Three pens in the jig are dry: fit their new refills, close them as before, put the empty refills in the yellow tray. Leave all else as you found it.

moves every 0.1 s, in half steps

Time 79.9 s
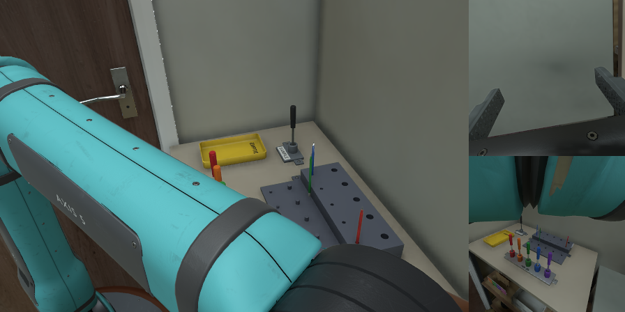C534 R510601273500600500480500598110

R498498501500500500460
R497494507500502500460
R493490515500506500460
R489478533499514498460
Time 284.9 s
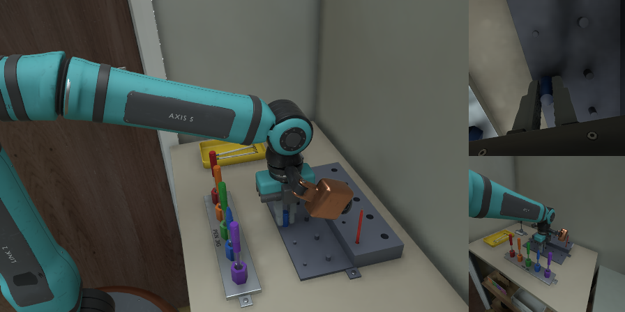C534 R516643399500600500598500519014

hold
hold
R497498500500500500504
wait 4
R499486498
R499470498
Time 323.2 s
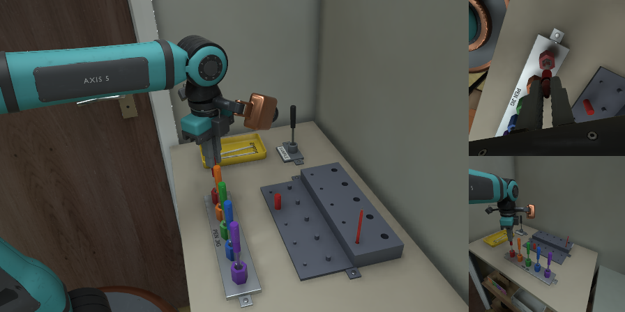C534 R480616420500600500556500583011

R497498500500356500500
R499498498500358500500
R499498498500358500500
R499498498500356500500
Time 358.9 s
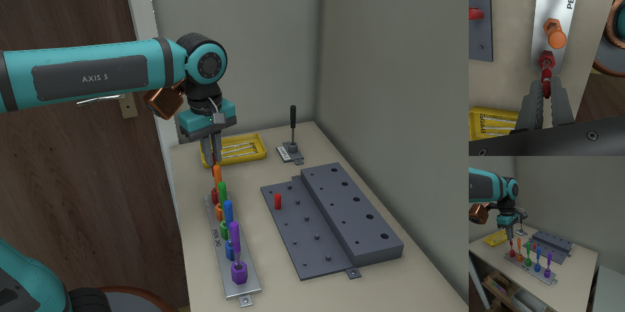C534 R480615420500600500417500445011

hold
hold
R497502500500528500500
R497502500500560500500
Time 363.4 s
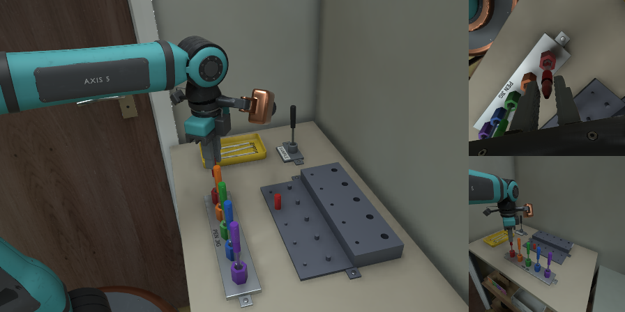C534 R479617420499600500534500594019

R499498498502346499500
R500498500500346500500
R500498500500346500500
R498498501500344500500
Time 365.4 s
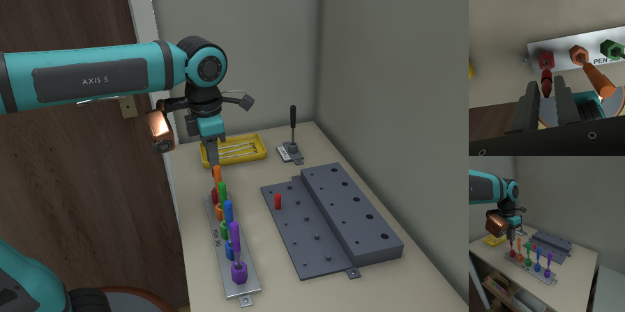C534 R480616420500600501527501404019

R498498501500496500490
hold
hold
hold
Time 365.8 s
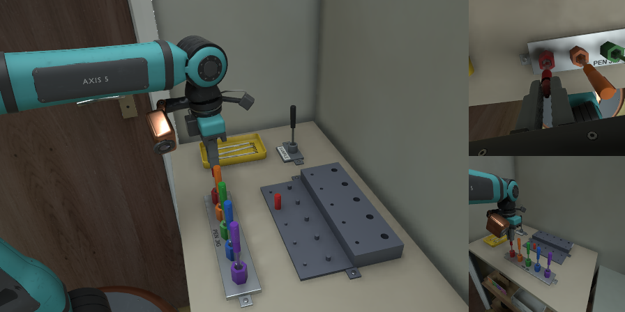C534 R480616420500600500529500404011

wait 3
R497498500500530500500
R499498498500560500500
R499500498500600500500
R499500498500626500500
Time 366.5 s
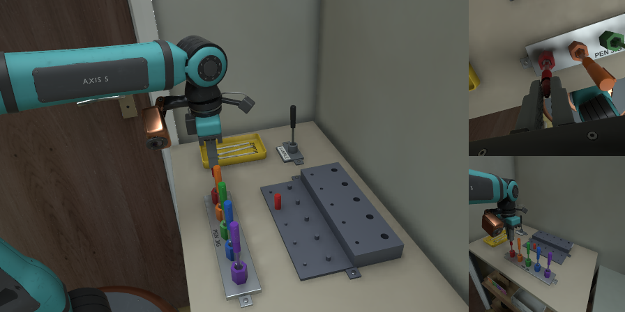C534 R480616420500600500505500400011

R497500500500644500500
R497500500500652500500
R497500500500654500500
R497500500500656500500
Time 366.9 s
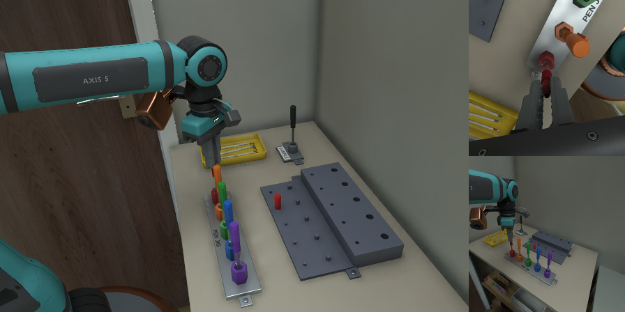C534 R480616420500600500433500426011

R499500498500656500500
R499500498502656499500
R499500498502654499500
R497500500502654499500
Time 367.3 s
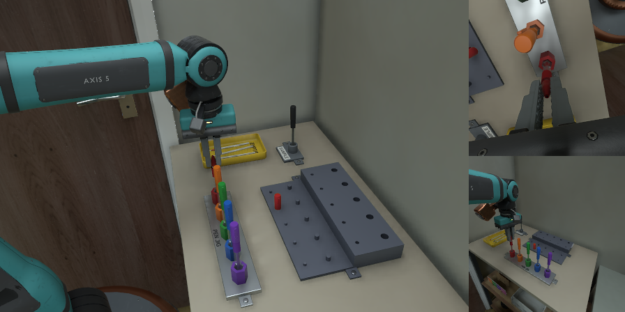C534 R480616420500600500400500500011

R497500500500654500500
R497500500500656500500
R497500500499656498500
R497500500499656498500
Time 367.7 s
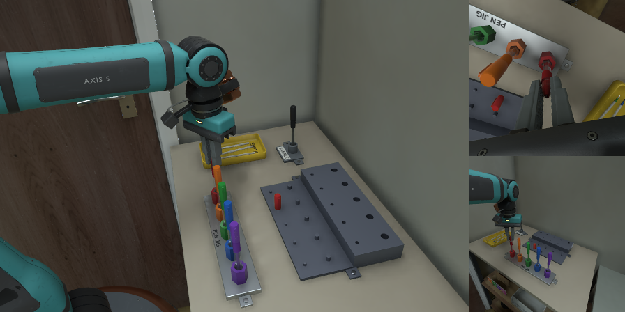C534 R480616420499600500433500574011

R497500500499654498500
R499500498500654500500
R499500498500654500500
R499500498500654500500
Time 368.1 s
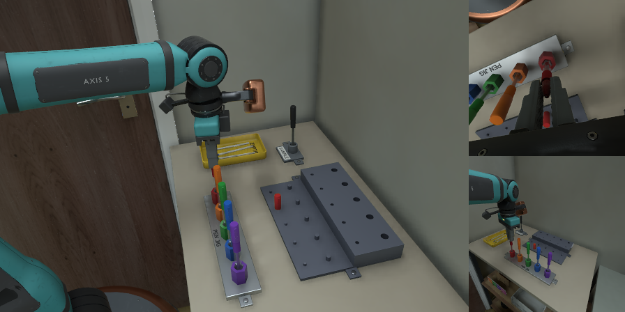C534 R480617420500600500509500600011

R497500500499656498500
R497500500497656500500
R497500500497656500500
R497500500498654501500
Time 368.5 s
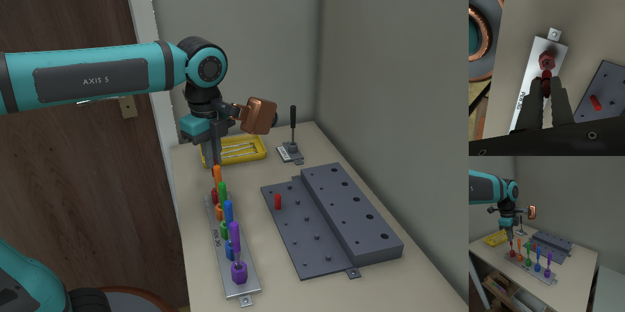C534 R480617420500600500580500560011

R497500500500654500500
R497500500500654500500
R497500500500654500500
R497500500498650501500
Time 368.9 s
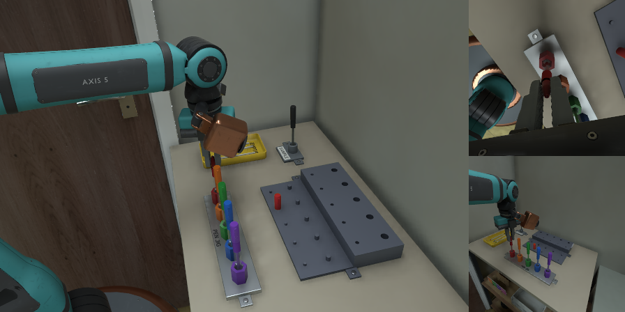C534 R479617420500600500600500492011

R499500498500628503500
R499500498500600503508
R499500498500562500500
R497500500500532500500
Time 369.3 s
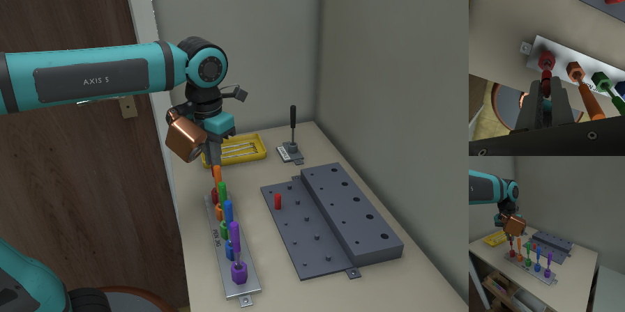C534 R480617420500600500570500429011

hold
hold
hold
hold
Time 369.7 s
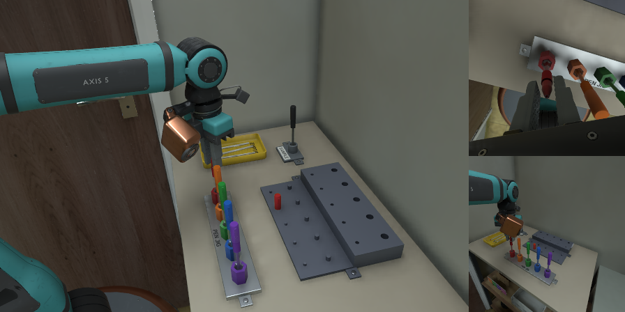C534 R479617420500600500566500425019

hold
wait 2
R500498500500472500500
R500498500500440500500
R500498500500400500500
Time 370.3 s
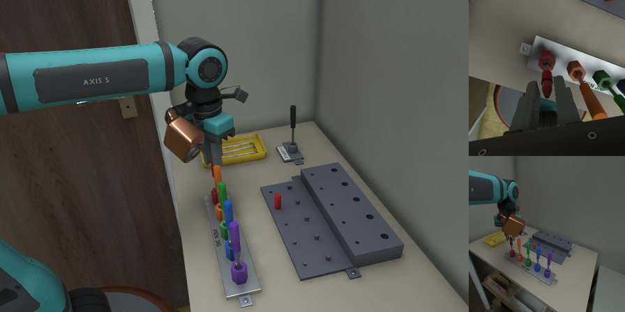C534 R480617420500600500574500433019

R497498500500372500500
R497498500500356500500
R497498500500348500500
R499500498500346500500
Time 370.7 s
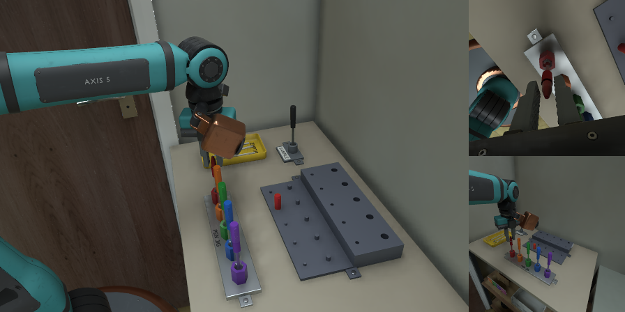C534 R479617420499600500599501487019

R499498498502346499500
R497498500502346499500
R497498500502346499500
R497498500502346499500
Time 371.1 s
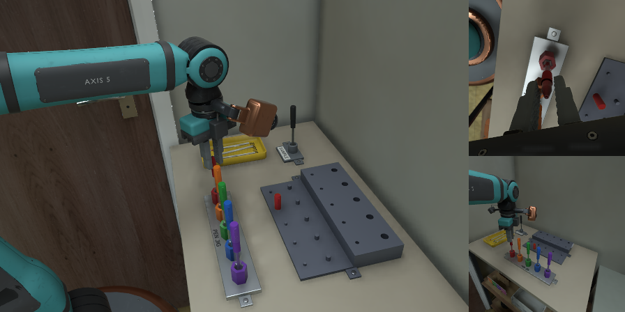C534 R479617420499600500569501572019

R499498498502344499500
R499498498502344499500
R499498498502344499500
R497498500500346500500
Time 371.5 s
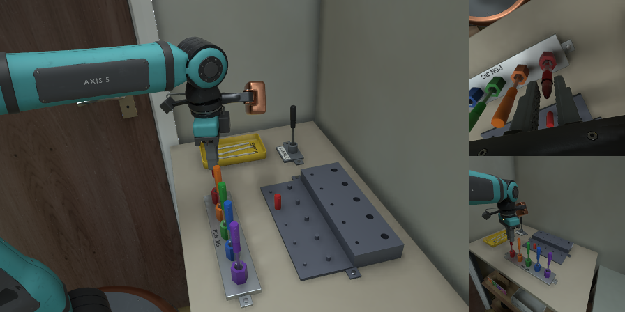C534 R480617420500600500504500600019

R497498500500346500500
R498498501500346500500
R500498500500346500500
R500498500500346500500
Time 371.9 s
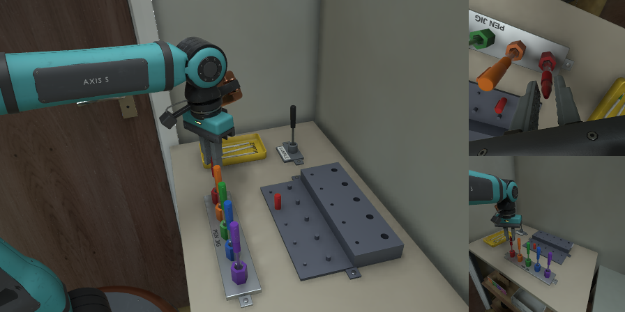C534 R479617420500600499429501570019

R499498498501344502500
R497498500501344502500
R497498500501344502500
R497498500500346500500
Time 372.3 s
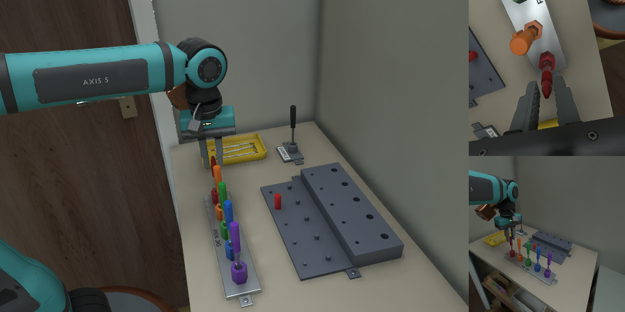C534 R480617420500600500400500494019

R499498498500346500500
R499498498500346500500
R500498500500346500500
R498498501500344500500
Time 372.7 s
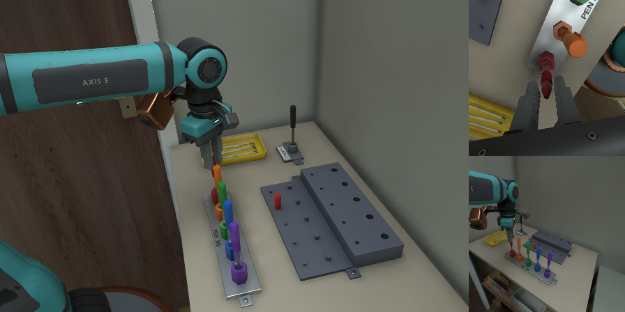C534 R480617420500600501445501417019

R497498500500350500500
R497498500499372498500
R497498500499400498500
R499498498499438498500
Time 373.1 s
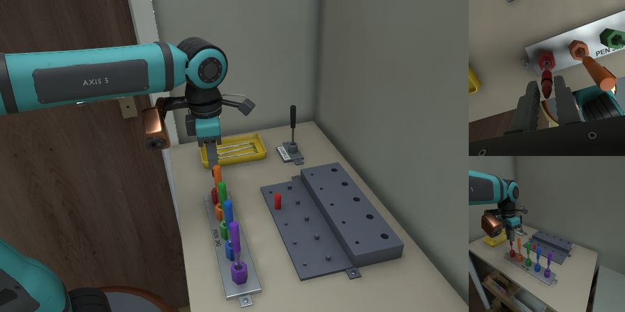C534 R479617420500600501514501401019

hold
hold
R497498500498498501490
hold
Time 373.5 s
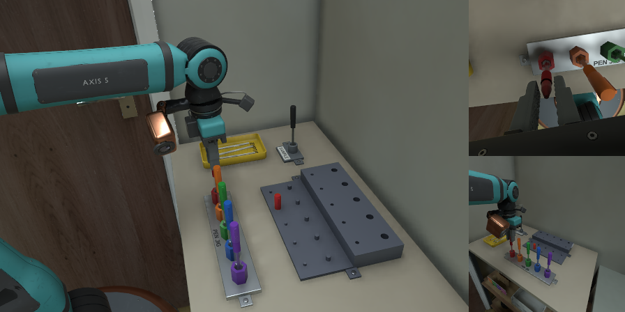C534 R480617420500600500528500404015

R498500501500500500500
hold
hold
hold
hold
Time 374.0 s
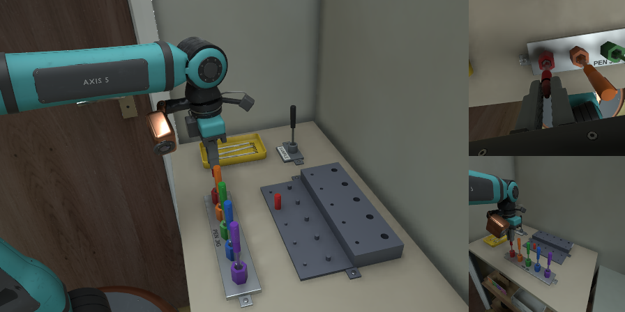C534 R480617420500600500528500404011

R497500500500528500500
R497500500500560500500
R497500500500600500500
R497500500500628500500
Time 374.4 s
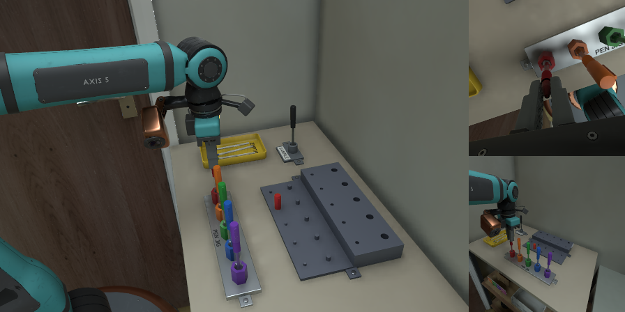C534 R480617420500600500497500400011

R499500498500646500500
R499500498500652500500
R499500498500654500500
R499500498502654499500
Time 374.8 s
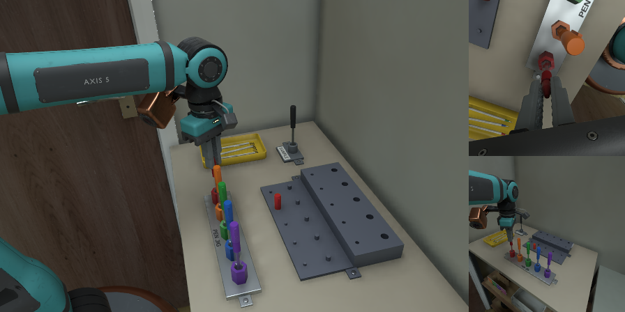C534 R480617420500600500426500433011

R497500500502656499500
R497500500502656499500
R497500500500656500500
R499500498500654500500
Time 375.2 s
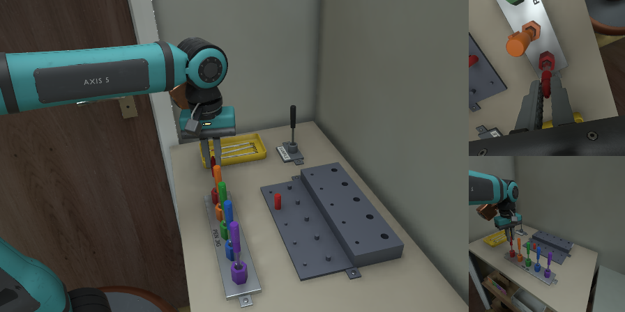C534 R480617420500600500401500510011

R499500498500654500500
R499500498499654498500
R497500500499656498500
R497500500499656498500
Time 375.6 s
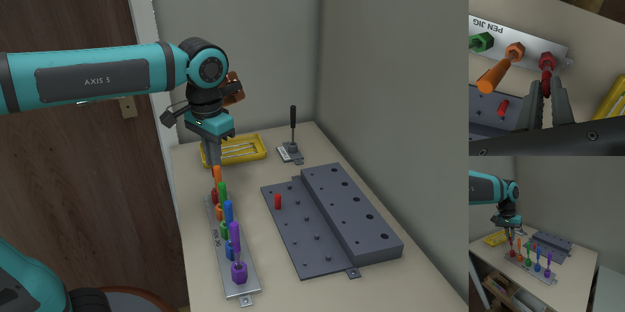C534 R480617420499600500441500580011

R497500500499654498500
R497500500499654498500
R497500500499654498500
R497498500500656500500
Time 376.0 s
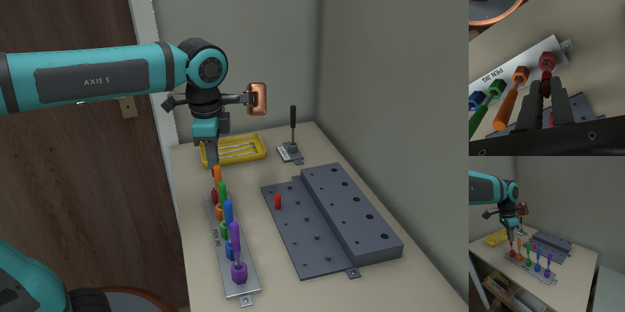C534 R480617420500600500519500598011

R497498500500656500500
R499498498500656500500
R499498498498654501500
R499498498498654501500
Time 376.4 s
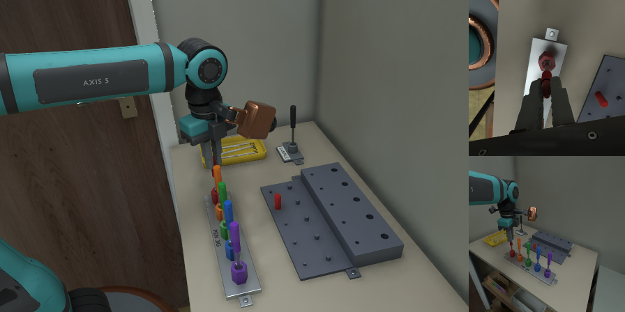C534 R480617420500600501586500552011

R497498500498654501500
R497498500498654501500
R497498500498654501500
R497498500498650501500
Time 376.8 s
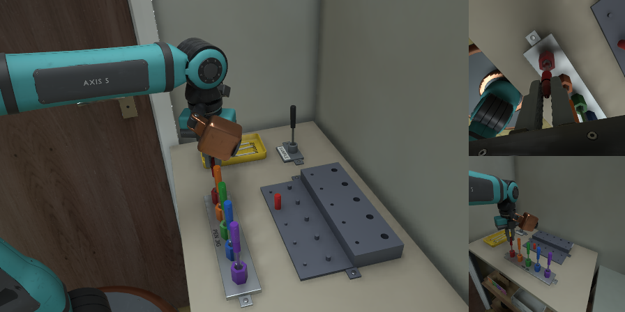C534 R480617420500600500596500472011

R497498500500630500500
R497498500500600500508
R497498500500562500500
hold
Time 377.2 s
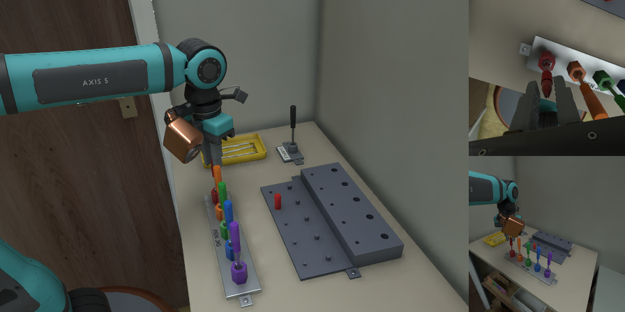C534 R479617420500600500570500429019

hold
hold
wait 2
R500498500500474500500
R500498500500444500500
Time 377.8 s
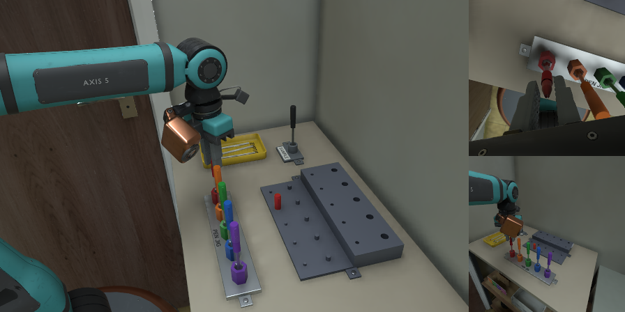C534 R479617420500600500568500427019

R500498500500406500500
R497500500500382500500
R497498500500366500500
R497498500500358500500
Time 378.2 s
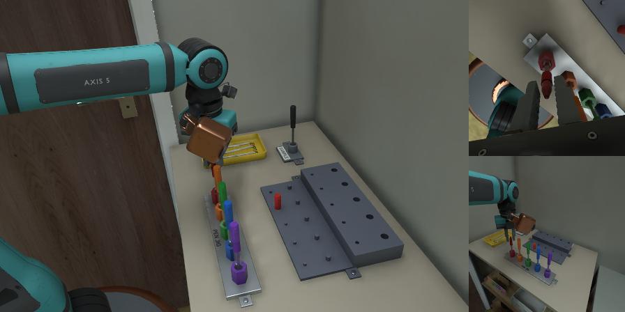C534 R479617420500600500596500473019

R499498498500356500500
R499498498500354500500
R499498498502354499500
R497498500502354499500
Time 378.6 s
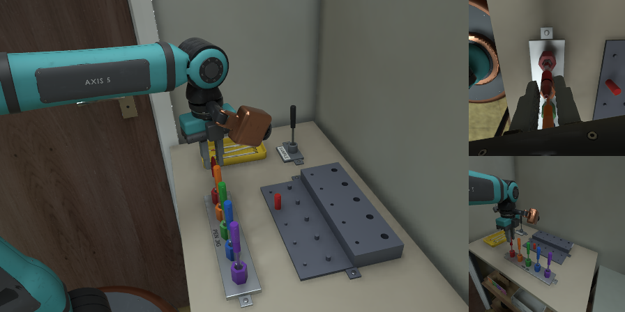C534 R480617420499600500587501549019

R497498500502356499500
R497498500500356500500
R499498498500356500500
R499498498500354500500
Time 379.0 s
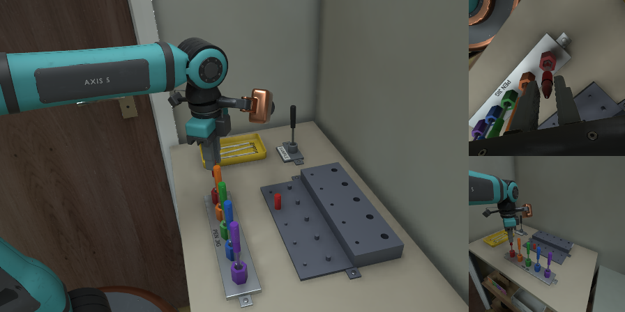C534 R479617420500600499538501593019

R499498498502354499500
R497498500502354499500
R498498501502356499500
R498498501500356500500
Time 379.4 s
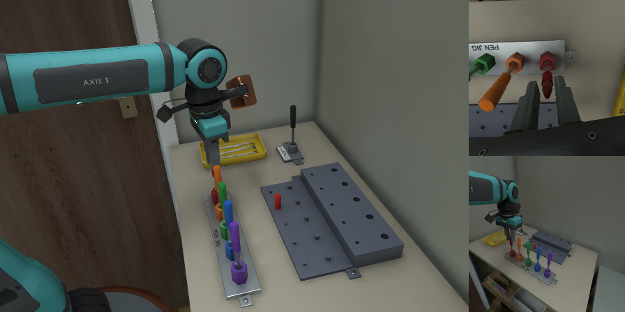C534 R479617420500600500452501588019

R500498500500356500500
R499498498500354500500
R499498498501354502500
R497498500501354502500
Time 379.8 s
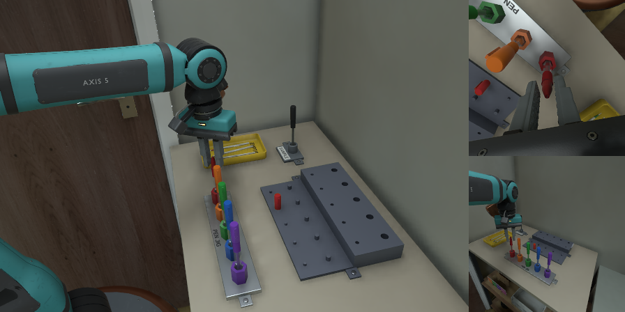C534 R480617420501600500408501538019

R497498500498356501500
R497498500500356500500
R497498500500356500500
R499498498500354500500
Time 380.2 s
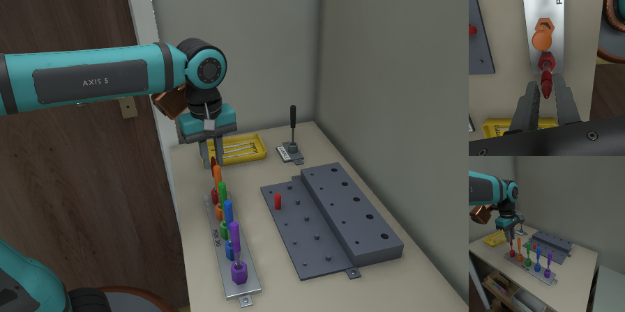C534 R479617420500600500411501454019

R500498500500354500500
R500498500498358501500
R497498500498380501500
R497498500498408501500
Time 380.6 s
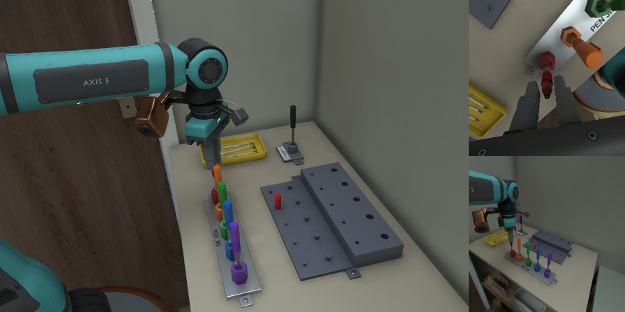C534 R480617420500600501460501408019

R497498500500444500500
hold
hold
R499500498499496498489
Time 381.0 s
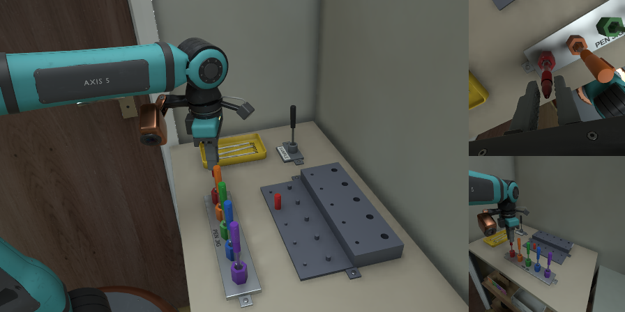C534 R480617420500600500491500400019

hold
hold
hold
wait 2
R497500500500528500500
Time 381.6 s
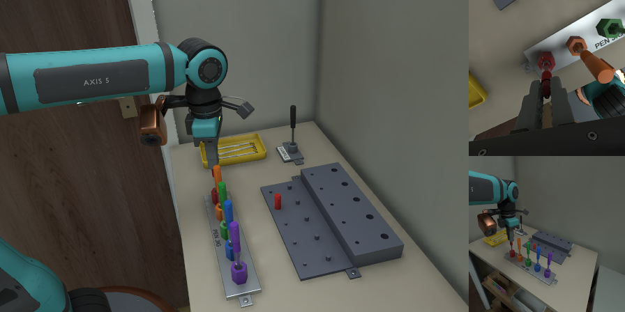C534 R480617420500600500492500400011

R497500500500558500500
R497500500500596500500
R497500500500622500500
R497500500500638500500
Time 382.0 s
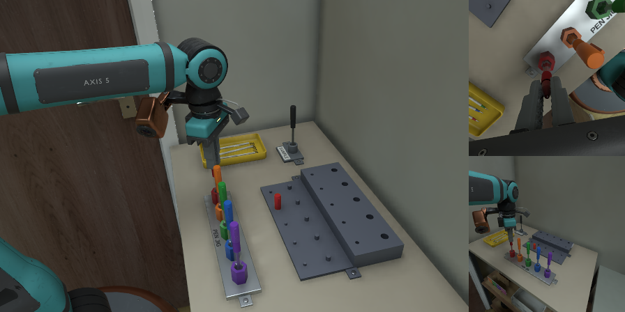C534 R480617420500600500455500411011

R497500500500646500500
R499500498500648500500
R499500498502650499500
R499500498502650499500
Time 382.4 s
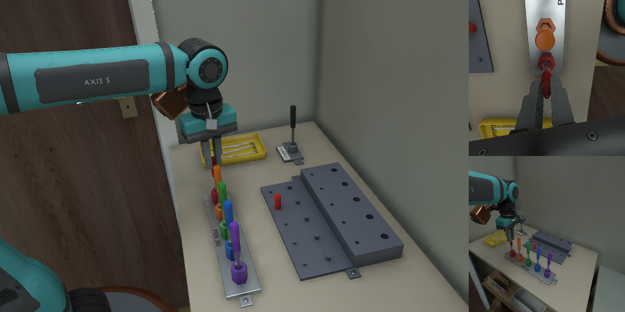C534 R480617420500600500405500469011

R497500500500648500500
R497500500500648500500
R497500500499648498500
R497500500499648498500
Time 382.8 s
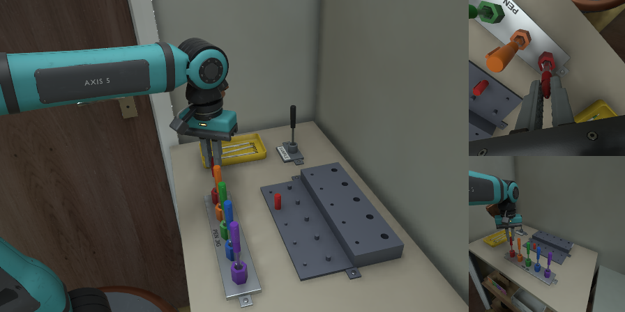C534 R480617420500600500411500547011

R497500500499648498500
R499500498500648500500
R499500498500648500500
R499500498500648500500
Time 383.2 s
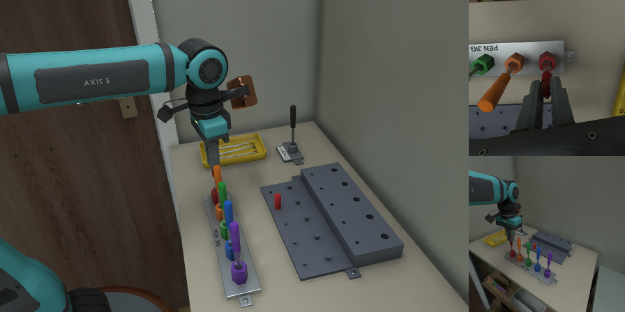C534 R480617420500600500471500596011

R497500500499648498500
R497500500499648498500
R497500500497648500500
R499502498498648501500
